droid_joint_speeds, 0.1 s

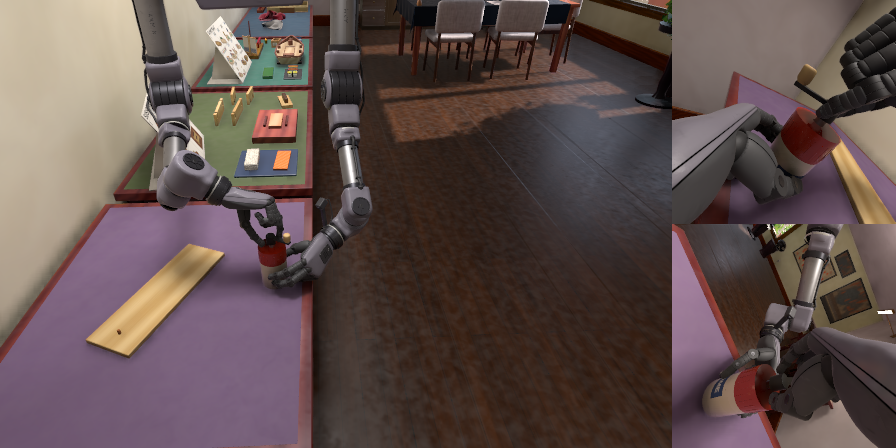R joints -7 0 82 -124 69 54, 375 -40 133, 40 25 -88, -18 97 19, 16, tips 15 25 124, 22 68 126, 5 44 69, -12 42 61, -27 39 55. L joints 8 -5 44 89 -54 -48, 374 -33 41, -18 -91 -38, -98 19 0, 54, tips 15 -14 124, 24 -83 125, 5 -83 126, -12 -43 56, -28 -40 51. Torso joints 674. Base. Camera 1152 -79 706, -79 20 -58, 24 97 -1

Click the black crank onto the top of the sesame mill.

[-0.03, 0.01, 0.27, -0.06, 0.13, 0.21, 0.83, 0.000, 0.000, 0.000, 0.000, 0.000, 0.000, 0.000, 0.000, 0.000, 0.000, 0.000, 0.000, 0.000, -0.001, 0.009, 0.00, 0.00, 0.00, 0.00, 0.00, 0.00, 0.59, 0.000, 0.000, 0.000, 0.000, 0.000, 0.000, 0.000, 0.000, 0.000, 0.000, 0.000, 0.000, 0.000, 0.000, 0.000, 0.000, 0.000, 0.000, 0.00]
